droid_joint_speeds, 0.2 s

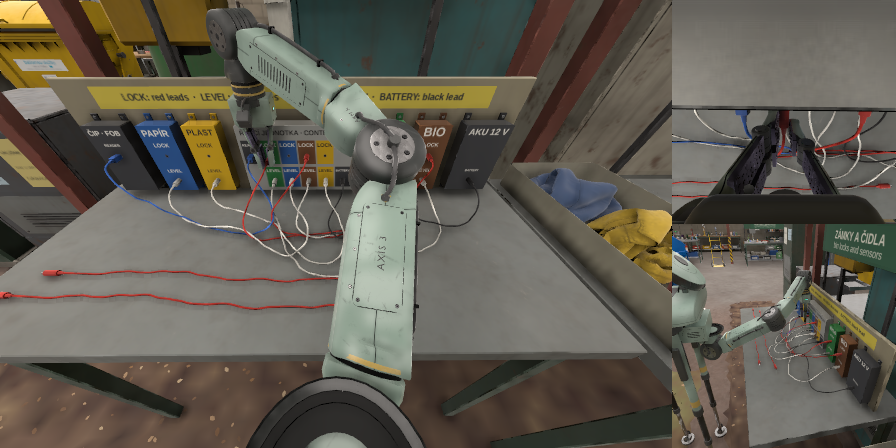R joints 18 116 -78 66 106 -109 52, 780 180 148, 7 0 -100, 2 -100 0, 12. Torso joints 522. Base. Head 0 42. Camera 240 0 408, 74 0 -67, 0 -100 0

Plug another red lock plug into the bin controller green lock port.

[-0.05, 0.06, -0.12, -0.12, 0.06, 0.05, -0.08, 1.00, -0.002, 0.000, 0.000, 0.00, 0.00, 0.00]
